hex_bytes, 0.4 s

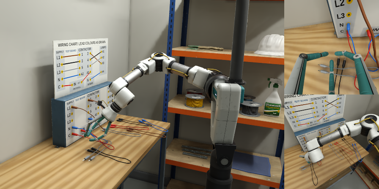R -258 581 1369, -65 76 -4, 57 52 63, 27, tips 0 -20 199, 17 10 200, -18 10 200. Base. Camera 1525, 1 24 97, 100 -5 0

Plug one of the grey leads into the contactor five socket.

6328BB7558C8497708D83800800800800800800800800800800800800
